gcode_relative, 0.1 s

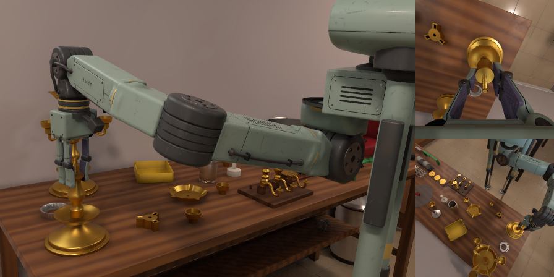R 709 250 160, 0 0 -100, 7 100 0, 32. Base. Camera 42 813 467, 49 -84 -24, -85 -52 6

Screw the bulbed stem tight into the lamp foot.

G91 G1 X0.0 Y0.0 Z0.0 A0.0 B0.0 C0.0 S18.9
